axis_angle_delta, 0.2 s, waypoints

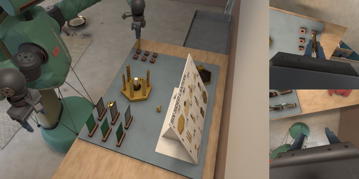R 273 -607 274, 0 0 -100, -28 -96 0, 72. L 648 115 148, -1 0 -100, 34 94 -1, 13. Base. Camera 673 -1023 918, -4 66 -75, 100 2 -3

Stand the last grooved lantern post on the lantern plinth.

right position: 0.0 0.0 0.0
left position: 0.0 -0.2 4.7; rotation: 0.08 -0.40 0.91 1.1; gripper: 0.0
base: 0.0 0.0 0.0
